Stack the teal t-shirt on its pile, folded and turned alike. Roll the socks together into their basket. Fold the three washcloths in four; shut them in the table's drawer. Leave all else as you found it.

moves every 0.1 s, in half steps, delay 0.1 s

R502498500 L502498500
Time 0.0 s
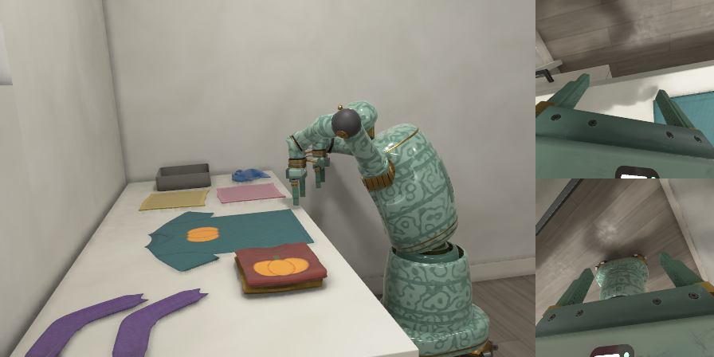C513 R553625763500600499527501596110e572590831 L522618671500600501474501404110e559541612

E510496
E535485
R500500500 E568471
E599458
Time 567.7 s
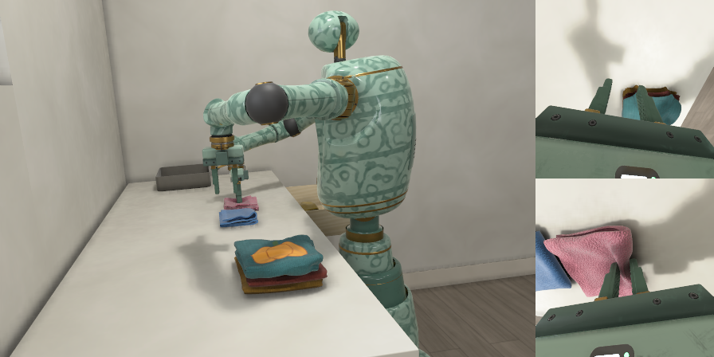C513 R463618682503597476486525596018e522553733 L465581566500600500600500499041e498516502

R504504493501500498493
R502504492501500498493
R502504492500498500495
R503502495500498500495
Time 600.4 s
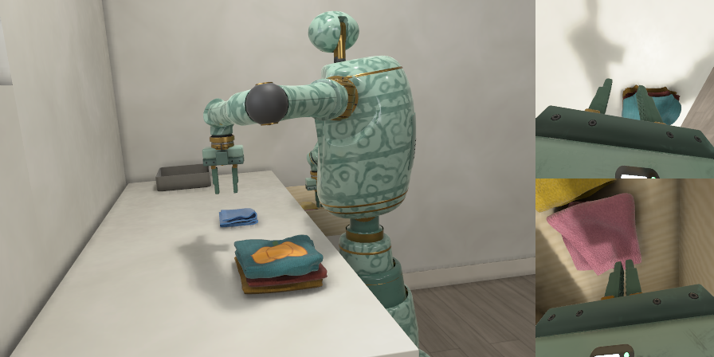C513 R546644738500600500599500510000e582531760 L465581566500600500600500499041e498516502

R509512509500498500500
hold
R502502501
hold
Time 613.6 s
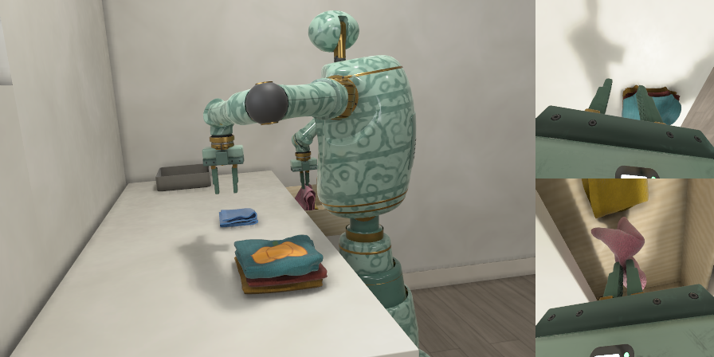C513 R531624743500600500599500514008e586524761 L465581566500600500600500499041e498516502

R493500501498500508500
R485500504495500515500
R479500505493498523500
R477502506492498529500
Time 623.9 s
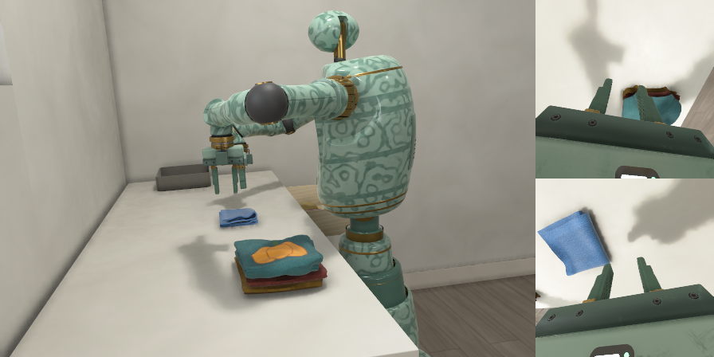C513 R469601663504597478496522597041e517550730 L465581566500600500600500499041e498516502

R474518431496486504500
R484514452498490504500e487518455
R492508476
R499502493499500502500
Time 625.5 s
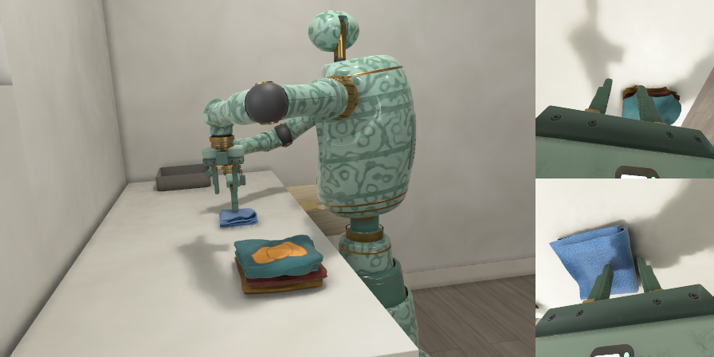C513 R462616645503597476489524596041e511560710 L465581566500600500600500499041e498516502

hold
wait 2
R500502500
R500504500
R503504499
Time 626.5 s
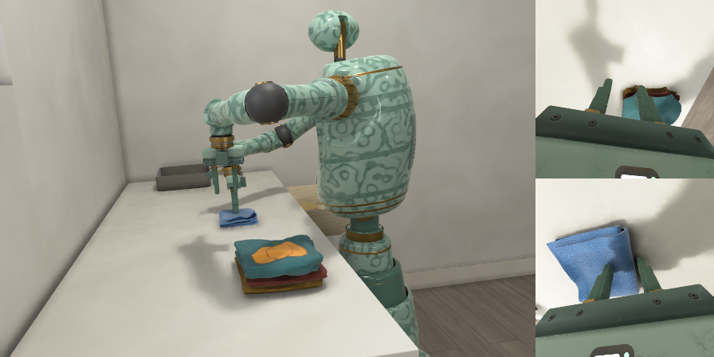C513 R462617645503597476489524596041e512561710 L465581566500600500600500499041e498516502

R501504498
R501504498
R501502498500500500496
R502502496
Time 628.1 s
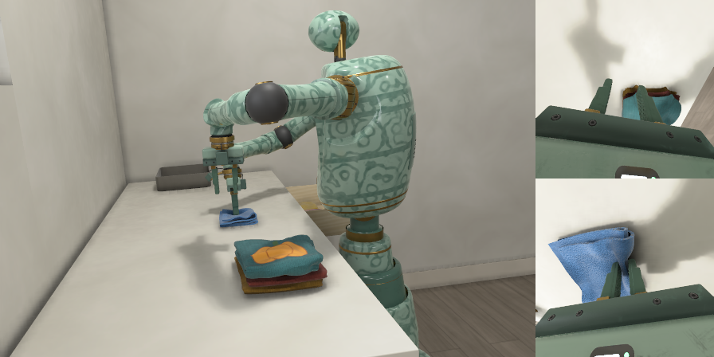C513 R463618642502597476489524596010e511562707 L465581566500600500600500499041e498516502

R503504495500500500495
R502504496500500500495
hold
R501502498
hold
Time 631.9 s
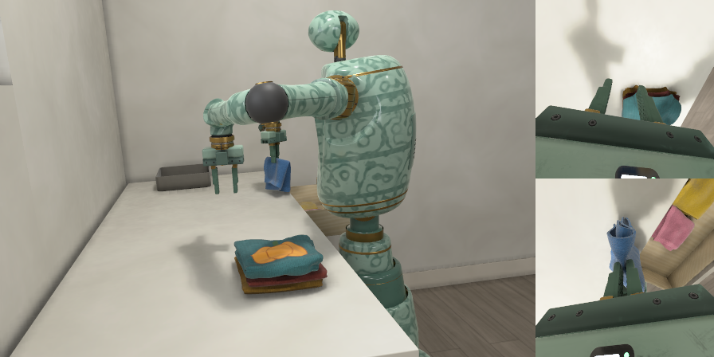C513 R502588720498600495568505573008e562529761 L465581566500600500600500499041e499516502

R559500539503526499500
R563504530503528499500
R573510523504530497500
R581518521502532496500
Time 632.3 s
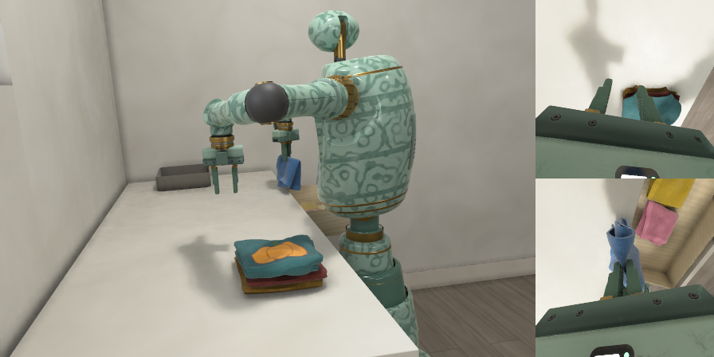C513 R515589728497600497580504559008e578523762 L465581566500600500600500499041e498516502

R581526516502532496500
R572532512502532496500
R550536503501528498500
R528540494499522502500
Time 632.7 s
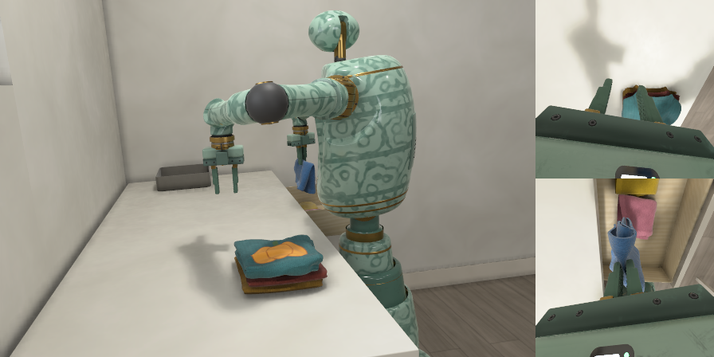C513 R531595731499600499592501539008e593517759 L465581566500600500600500499041e498516502

R517548475496516504500
R514556455494514508500
R513560444496512509500
R510562440496512509500
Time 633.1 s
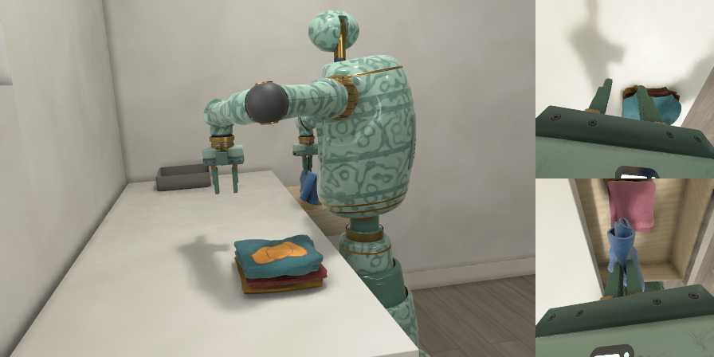C513 R534606725496600496596505529008e593518759 L465581566500600500600500499041e498516502

R508562444493512510500
R505558449491510509500
R503546463494508508500
R499530475496506507500
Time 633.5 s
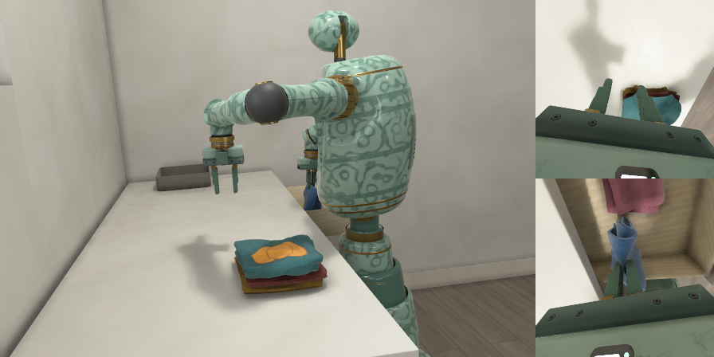C513 R535619713490599492597512521008e585525761 L465581566500600500600500499041e498516502

R500516487
hold
hold
hold
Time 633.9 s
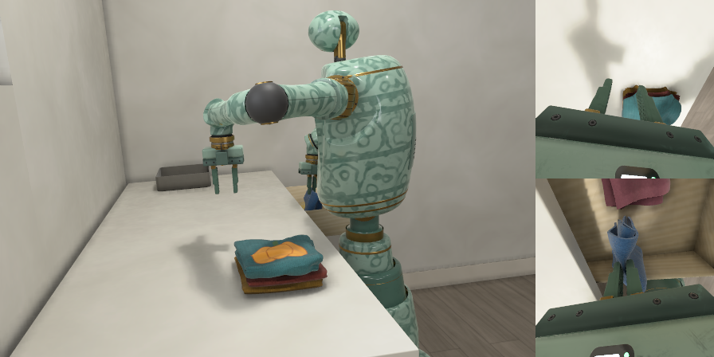C513 R535622711487599491597514519008e583529761 L465581566500600500600500499041e498516502

hold
hold
hold
hold
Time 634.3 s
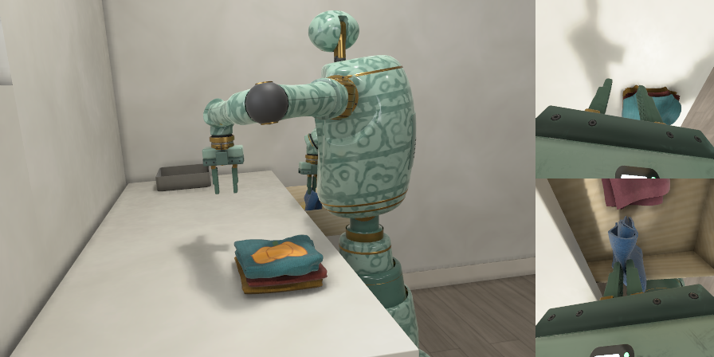C513 R535622711487599491597514519008e583529761 L465581566500600500600500499041e498516502

hold
hold
hold
hold
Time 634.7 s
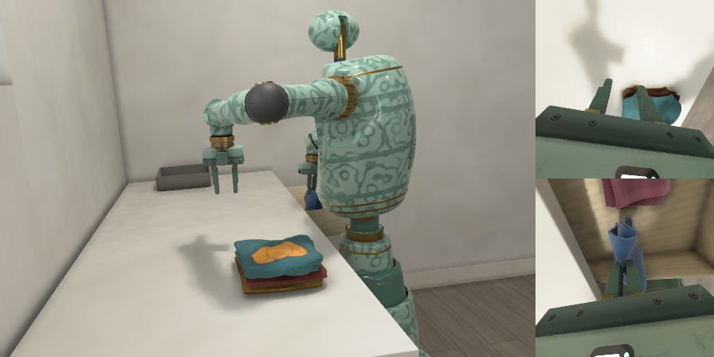C513 R535622711487599491597514519008e583529761 L465581566500600500600500499041e498516502

hold
hold
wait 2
R489500499497502505500
R478502500497504510500
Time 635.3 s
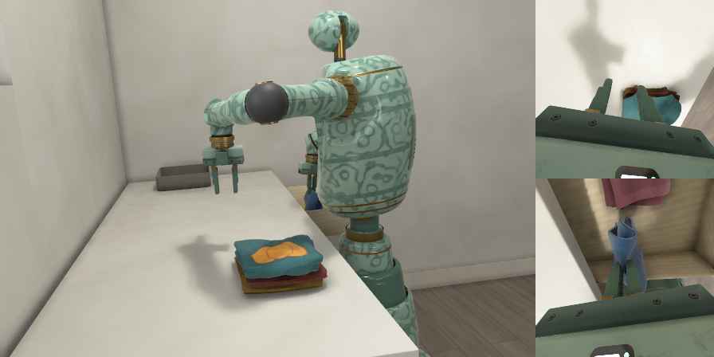C513 R535622711487599491597514519008e583529761 L465581566500600500600500499041e498516502

R473508500497504514500
R478512500498504517500
R491518500498502513500
R504522502498500508500
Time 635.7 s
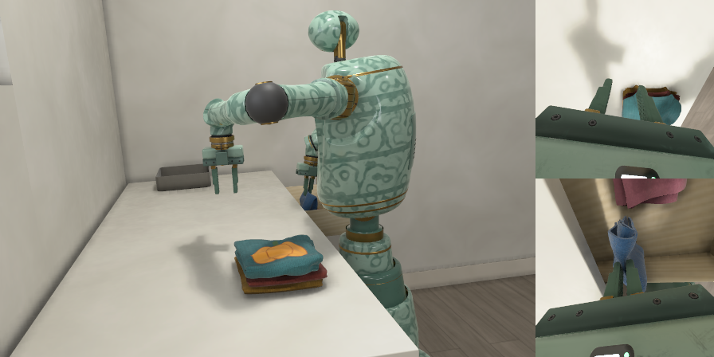C513 R530624711478597490596523517008e582530761 L465581566500600500600500499041e498516502

R513526502497500505500
R515530501497500505500
R517532502
R517530502500500504500
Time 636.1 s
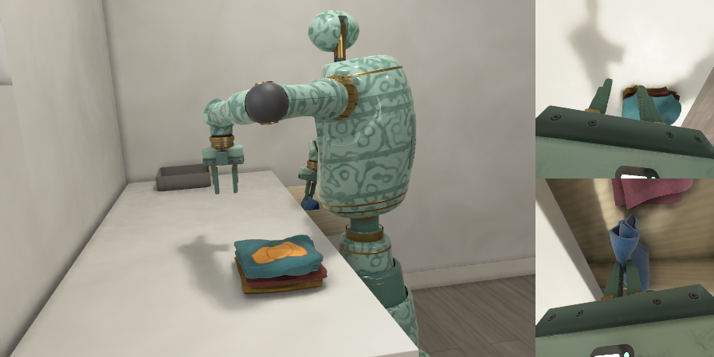C513 R532630711474596489595527517007e583532760 L465581566500600500600500499041e498516502

R517528502
R517528502
R516528504
R517528502
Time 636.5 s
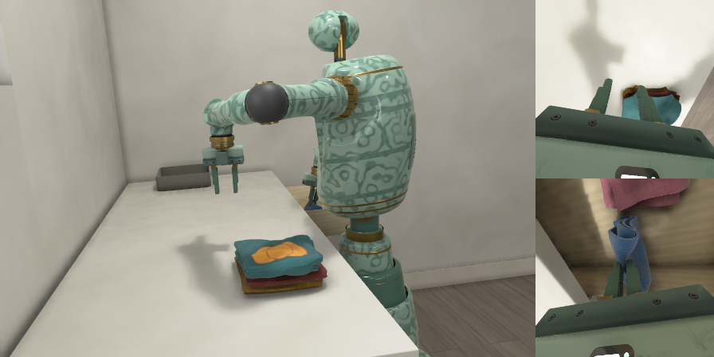C513 R535636712473596489594529517007e582534760 L465581566500600500600500499041e498516502

R519526503501502498500
R519524503
R513520502500500500500
R511514501
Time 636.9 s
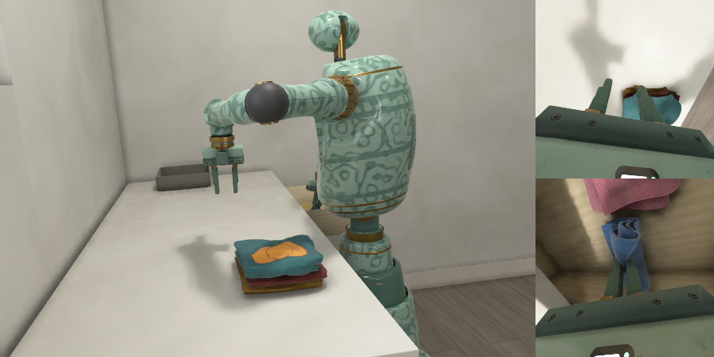C513 R539642712474596489595528516007e582537759 L465581566500600500600500499041e498516502

R506506501500500500500
hold
hold
hold
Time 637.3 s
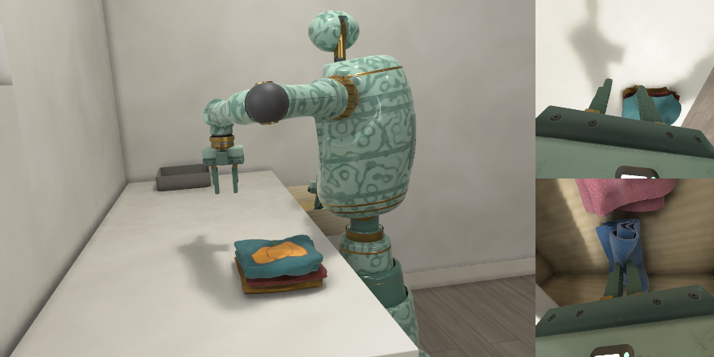C513 R540644713474596489595527516007e582538759 L465581566500600500600500499041e498516502

hold
R496490500
R493480501
R488470501502500501500
R484466501
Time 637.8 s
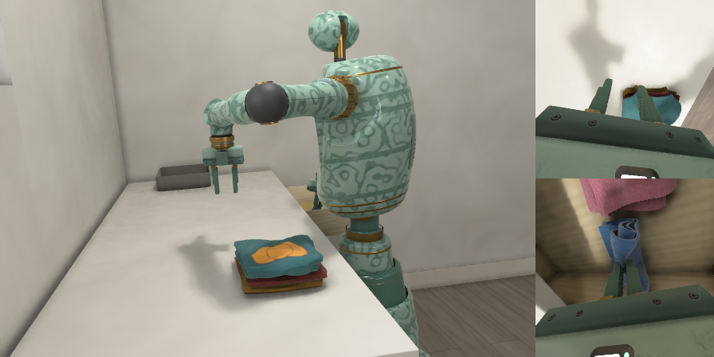C513 R540642713474596489595527516007e582537759 L465581566500600500600500499041e498516502

R481464502
R479464501
R479466498
R473466500502500501500
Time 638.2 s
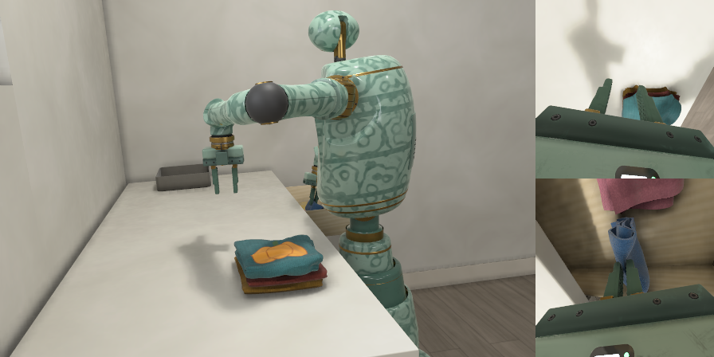C513 R536634713474596490595527517007e583533760 L465581566500600500600500499041e498516502

R471470499
R470476498
R466482496
R463486497
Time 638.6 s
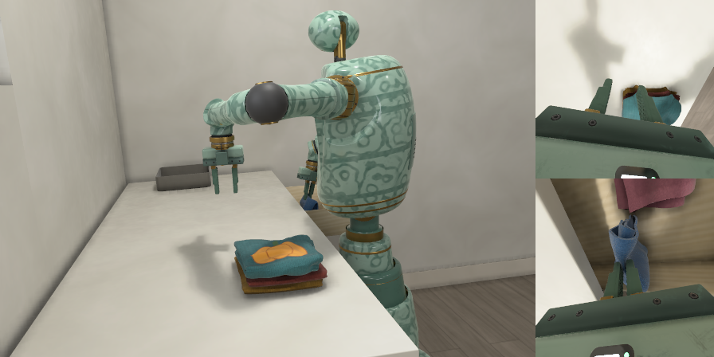C513 R530628712474596491595527517007e583531760 L465581566500600500600500499041e498516502

R470492498
R479496498e482504500
R488498496499500502500
hold
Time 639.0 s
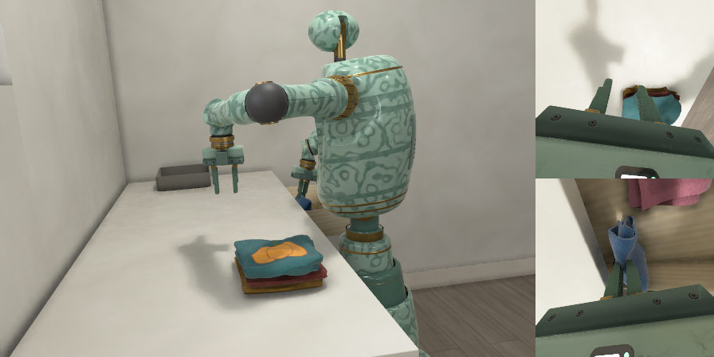C513 R524627712474596490595527517007e579533760 L465581566500600500600500499041e498516502

hold
hold
hold
hold
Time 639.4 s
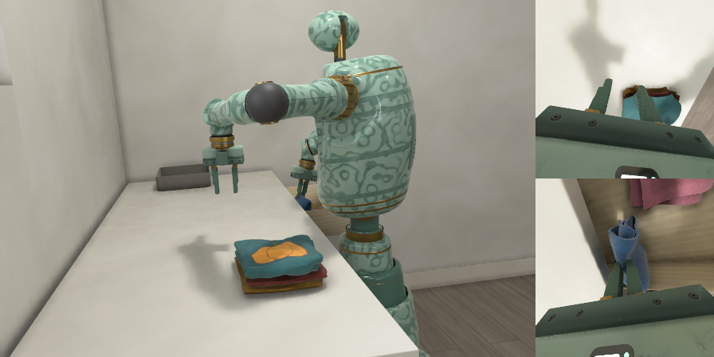C513 R524627712474596490595527517007e579533760 L465581566500600500600500499041e498516502

hold
hold
hold
hold
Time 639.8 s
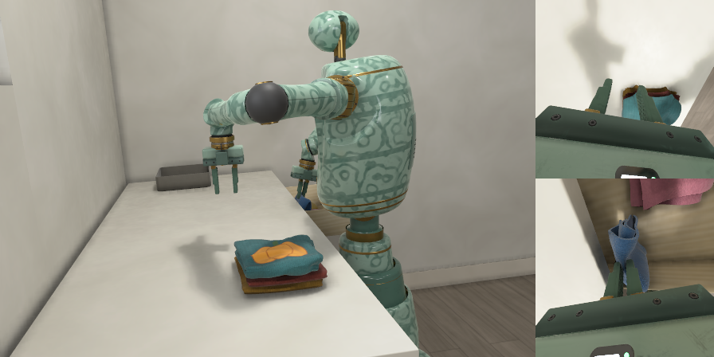C513 R524627712474596490595527517007e579533760 L465581566500600500600500499041e498516502

R500500500
R499500502498500504500
R497502501496500512500
R497504501493500519500
R496506500489500526500
R498510499488498528500
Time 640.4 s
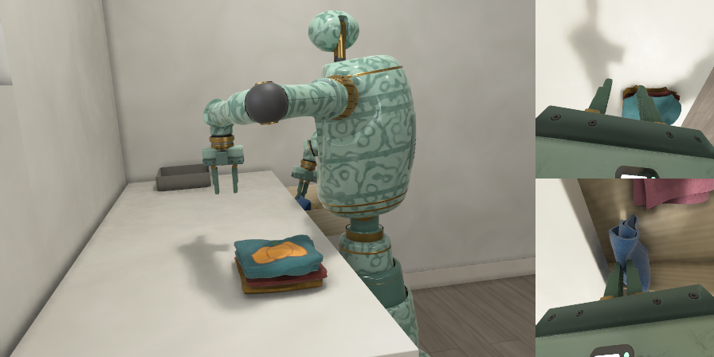C513 R523627712468594488593534516007e580532760 L465581566500600500600500499041e498516502

R504514497490498520500
R509518500495498511500
R513520500
R517520502
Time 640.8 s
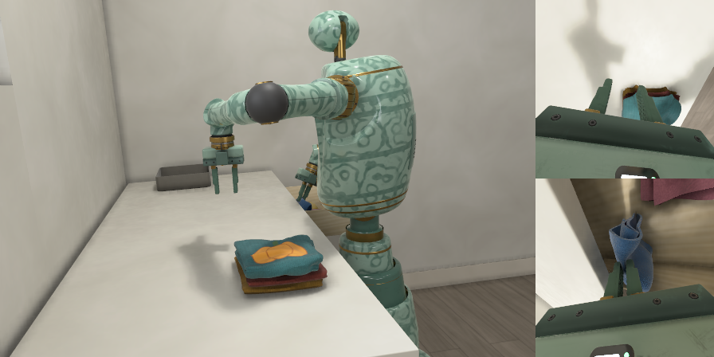C513 R524631712455587481587548515007e583532760 L465581566500600500600500499041e498516502

R519516503
R521514504
R522512505
R525510504
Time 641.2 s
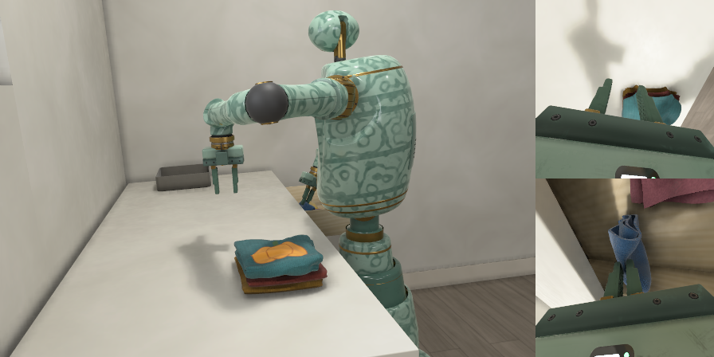C513 R527635712455587481586548515007e584533760 L465581566500600500600500499041e498516502

R525510504501500498500
R525512504
R522514505502500496500
R525516504503500495500
